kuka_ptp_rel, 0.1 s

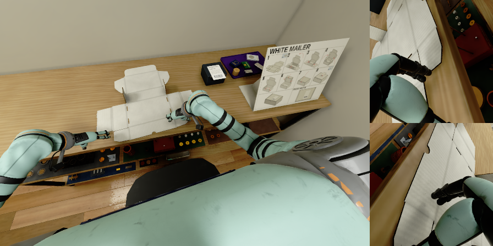R joints 17 24 -29 121 63 -100 3, 381 -92 882, 20 -17 -96, 33 94 -10, 81, tips 13 -11 103, 18 89 104, 4 90 105. L joints 6 62 -18 119 86 -69 -24, 379 292 883, 20 18 -96, -34 93 10, 81, tips 13 11 103, 18 -89 104, 3 -90 105. Torso joints 306. Base. Head -17 58. Camera 89 -19 1416, 44 -16 -88, -30 -95 2

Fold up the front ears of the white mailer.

R: PTP_REL {A1 -0.53, A2 -0.10, A3 -0.27, A4 -0.63, A5 -1.19, A6 1.35, A7 -1.17}
L: PTP_REL {A1 -0.10, A2 -0.57, A3 -0.34, A4 -0.59, A5 -0.54, A6 0.33, A7 -0.59}
